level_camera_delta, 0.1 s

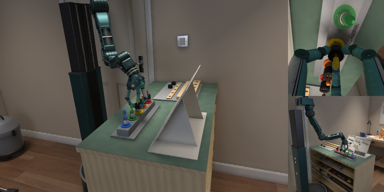R -58 382 966, 0 100 0, -81 -1 59, 28, tips 0 -22 151, 19 11 151, -20 11 152. Base. Camera 1332, -2 33 94, 100 7 0

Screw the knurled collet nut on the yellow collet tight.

R501499500499534500485t500521489i476486485m526484483 B500500500
